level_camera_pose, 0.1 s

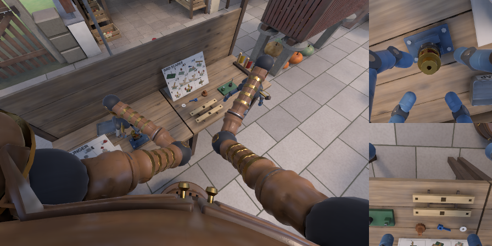R 371 727 564, 0 100 0, -99 0 15, 195, tips 0 -110 179, 109 0 179, 0 109 179, -109 0 179. L -361 846 431, -1 100 0, -49 0 -87, 86, tips 0 59 179, 47 0 179, 0 -47 179, -47 0 179. Base. Camera 1058, 0 87 49, 100 0 0
R593682391500600500401500515195t500500500i500500500m500500500r500500500 L410711358499600500451500413086t500500500i500500500m500500500r500500500 B500500500

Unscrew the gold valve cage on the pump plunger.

L410712358500600500448500415068t500487500i494500500m500506500r506500500
